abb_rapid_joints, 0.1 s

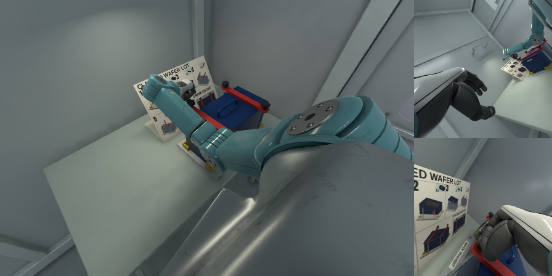R joints 39 15 2 74 -43 -94 76, 534 -519 952, 7 -33 -94, -5 -94 33, 0, tips 21 43 80, 18 43 123, 6 43 75. L joints -27 23 44 132 108 -72 -56, 299 290 1036, 40 -51 -76, -52 56 -64, 40, tips 15 -20 124, 22 -74 125, 4 -74 125. Torso joints 361. Base. Head -54 49. Camera 99 -63 1415, 39 -53 -75, -81 -59 0
T_ROB_R: MoveAbsJ [39.1,15.4,1.5,74.0,-43.3,-94.1,76.1], vmax, fine, tool0;
T_ROB_R: g_MoveTo 0.0;
T_ROB_R: Set_thumb [21.3,43.3,80.5];
T_ROB_R: Set_index [18.0,43.0,122.8];
T_ROB_R: Set_middle [5.7,43.2,74.8];
T_ROB_L: MoveAbsJ [-27.2,23.1,44.2,132.4,107.9,-71.7,-56.1], vmax, fine, tool0;
T_ROB_L: g_MoveTo 39.8;
T_ROB_L: Set_thumb [15.3,-19.5,123.9];
T_ROB_L: Set_index [21.5,-74.1,124.9];
T_ROB_L: Set_middle [3.8,-74.5,125.5];
Set_torso [361.5];
Set_base [0.0,0.0,0.0];
Set_head [-53.6,48.6];

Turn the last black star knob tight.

T_ROB_R: MoveAbsJ [33.0,17.5,3.5,83.1,-40.2,-93.4,71.5], vmax, fine, tool0;
T_ROB_R: Set_thumb [21.4,44.1,80.3];
T_ROB_R: Set_index [16.0,51.0,125.8];
T_ROB_R: Set_middle [5.7,43.2,74.7];
T_ROB_L: MoveAbsJ [-27.3,23.0,44.5,132.3,108.2,-71.9,-56.4], vmax, fine, tool0;
T_ROB_L: g_MoveTo 40.1;
T_ROB_L: Set_thumb [15.4,-19.3,123.9];
T_ROB_L: Set_index [21.5,-74.2,124.9];
T_ROB_L: Set_middle [3.8,-74.8,124.8];
Set_base [-0.2,0.0,0.0];
